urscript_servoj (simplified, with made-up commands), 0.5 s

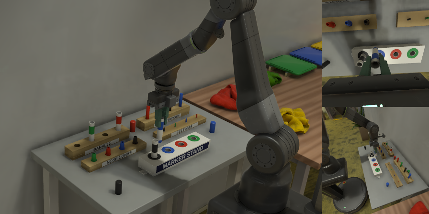R joints -8 33 98 0 49 7, 498 -6 144, 0 0 -100, 1 -100 0, 20. Torso joints 492. Base. Camera -517 1135 960, 60 -67 -44, -72 -69 8
servoj([-0.1348, 0.5733, 1.7076, 0.0020, 0.8549, 0.1256])
rq_move(209)
set_torso([0.492])
set_base([0.000, 0.000, 0.0000])

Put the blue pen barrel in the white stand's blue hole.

servoj([-0.1111, 0.5412, 1.8064, -0.0002, 0.7925, 0.1034])
rq_move(218)
